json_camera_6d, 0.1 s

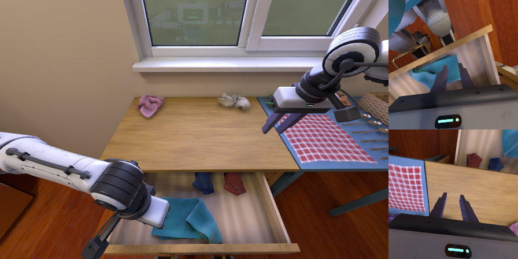R 267 -1 455, 0 50 86, -100 0 0, 41. L -125 276 404, -1 72 70, -96 -20 19, 34. Base. Head 0 45. Camera 1290, 0 -71 -71
{"right": {"position": [0.267, -0.001, 0.455], "rotation": [-0.002, 0.864, -0.504, -1.000, -0.003, -0.001], "gripper": 0.041}, "left": {"position": [-0.125, 0.276, 0.404], "rotation": [-0.274, 0.671, -0.689, -0.962, -0.196, 0.191], "gripper": 0.034}, "base": [0.000, 0.000, 0.000], "head": [-0.001, 0.785]}

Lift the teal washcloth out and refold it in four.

{"right": {"position": [0.267, -0.001, 0.455], "rotation": [-0.002, 0.864, -0.504, -1.000, -0.003, -0.001], "gripper": 0.041}, "left": {"position": [-0.131, 0.287, 0.411], "rotation": [-0.180, 0.686, -0.705, -0.984, -0.130, 0.125], "gripper": 0.031}, "base": [0.000, 0.000, 0.000], "head": [-0.001, 0.786]}
